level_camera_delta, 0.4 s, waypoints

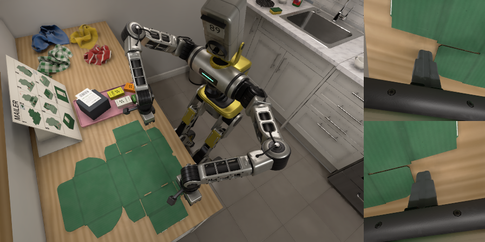R -125 828 565, -3 100 6, -50 -7 86, 0. L 80 828 204, 3 100 -6, -49 7 87, 0. Base. Camera 864, 6 81 58, 100 -7 0

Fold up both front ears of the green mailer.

R500503500500501500500 L499501500500500500500 B500500500
